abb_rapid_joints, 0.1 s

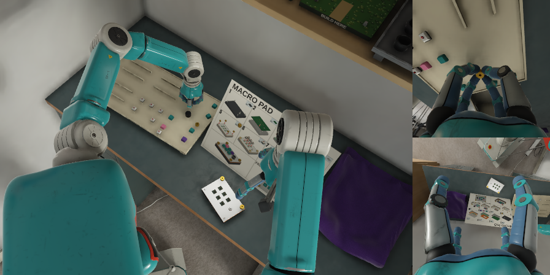R joints 122 17 -60 52 109 -115 -21, 419 35 559, 0 0 -100, -1 100 0, 126, tips 0 -73 123, 72 0 123, 0 72 123, -72 0 123. L joints 47 86 -80 82 -82 55 70, 382 588 79, -1 1 -100, 42 91 0, 10, tips 0 11 122, 13 0 123, 0 -13 123, -10 0 122. Torso joints 475. Base. Camera 194 -184 1245, 15 46 -88, 97 -25 4
T_ROB_R: MoveAbsJ [121.7,16.9,-59.9,51.9,108.7,-115.0,-21.1], vmax, fine, tool0;
T_ROB_R: g_MoveTo 126.1;
T_ROB_R: Set_thumb [0.0,-72.6,123.2];
T_ROB_R: Set_index [72.4,0.0,123.3];
T_ROB_R: Set_middle [0.0,72.4,123.3];
T_ROB_R: Set_ring [-72.4,0.0,123.3];
T_ROB_L: MoveAbsJ [47.3,85.7,-79.9,81.7,-82.1,55.4,69.8], vmax, fine, tool0;
T_ROB_L: g_MoveTo 9.7;
T_ROB_L: Set_thumb [0.0,10.6,122.4];
T_ROB_L: Set_index [12.7,0.0,122.9];
T_ROB_L: Set_middle [0.0,-12.5,122.5];
T_ROB_L: Set_ring [-10.3,0.0,122.2];
Set_torso [474.5];
Set_base [0.0,0.0,0.0];

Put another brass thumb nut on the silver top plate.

T_ROB_R: MoveAbsJ [121.7,17.0,-59.9,52.1,108.7,-115.0,-21.0], vmax, fine, tool0;
T_ROB_L: MoveAbsJ [44.6,91.5,-81.0,93.8,-86.1,51.2,78.6], vmax, fine, tool0;
T_ROB_L: g_MoveTo 0.0;
T_ROB_L: Set_thumb [0.0,2.7,117.9];
T_ROB_L: Set_index [-0.5,0.0,116.1];
T_ROB_L: Set_middle [0.0,0.3,115.9];
T_ROB_L: Set_ring [1.4,0.0,115.9];
